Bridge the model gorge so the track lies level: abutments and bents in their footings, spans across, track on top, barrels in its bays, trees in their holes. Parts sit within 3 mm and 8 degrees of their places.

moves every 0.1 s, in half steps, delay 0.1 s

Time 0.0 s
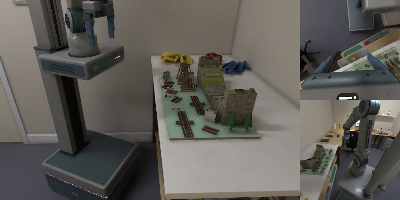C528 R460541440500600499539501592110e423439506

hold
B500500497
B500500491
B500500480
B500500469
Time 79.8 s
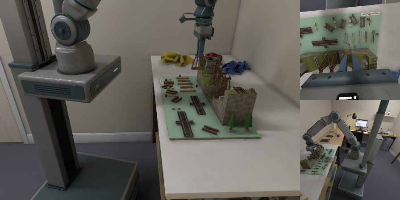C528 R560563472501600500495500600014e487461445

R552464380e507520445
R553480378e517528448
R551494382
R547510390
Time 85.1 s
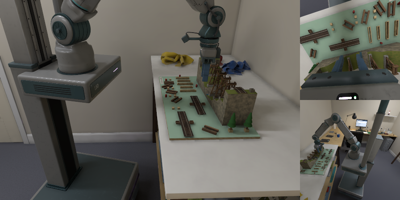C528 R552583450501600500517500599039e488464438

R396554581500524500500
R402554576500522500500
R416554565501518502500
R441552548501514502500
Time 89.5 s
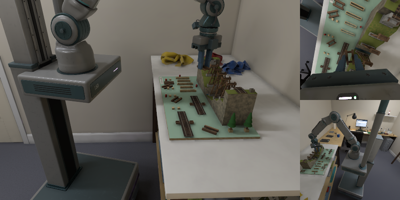C528 R563572454499600500593500536025e493465451

R574508468499550498500
R548510479499530498500
R519506492500514497500
hold
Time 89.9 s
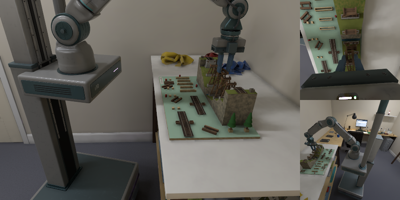C528 R577574448500600500600500505025e500473450

hold
hold
R500502500
R500504500
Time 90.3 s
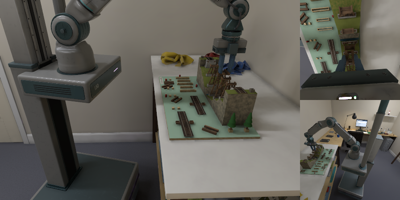C528 R577574448501600500600499504025e500473450

R500510500
R500514500497500500500
R500514500
R500510500
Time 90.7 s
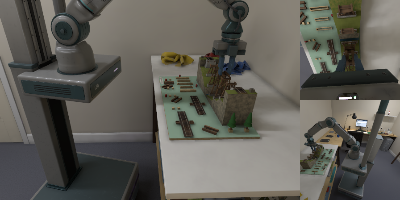C528 R577576448501600499600499504025e500474451

hold
hold
hold
R500500500500500500514
R500500500500500500509
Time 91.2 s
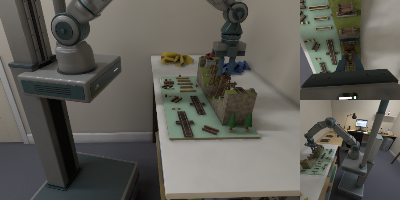C528 R577577448501600499600499504028e501474451

hold
hold
hold
R500496500
R497488500
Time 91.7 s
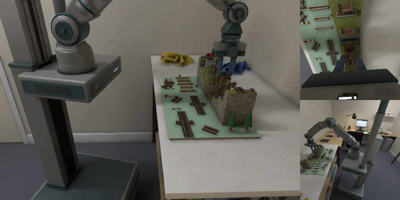C528 R577577448501600499600499504034e501474451

R490478500500504500500
R476474502501510502500
R443478502501524502500
R410490503500540500506
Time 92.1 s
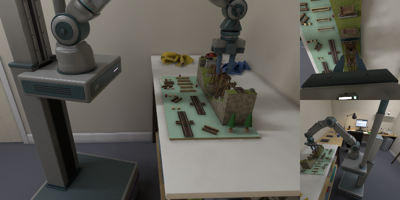C528 R574573449501600500600499500034e496469451

R386500505500550500500
R374512507500556500500
R372538503501556502500
R376562505501554502500
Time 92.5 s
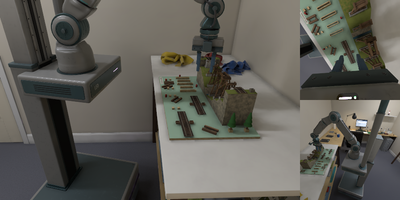C528 R550574450501600500593499464040e483457456

R400584504500544503500
R431592504498530501500
R464592500500516500500
R487584500e551544487
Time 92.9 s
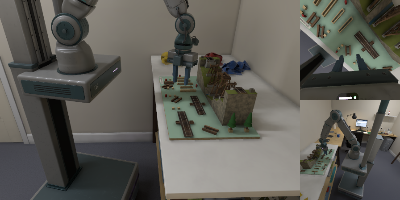C528 R532591450500600500580500440040e487460457

R497560500e541536487
R500534500e525522493
R500512500
hold
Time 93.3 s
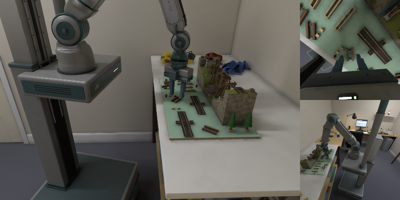C528 R531602450501600500579500439040e493465455

hold
hold
R500506500
R500512500
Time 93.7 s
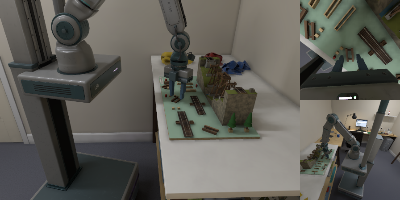C528 R531603450501600500579500439040e493465455

R500520500
R500522500500502500500
R500516500
hold
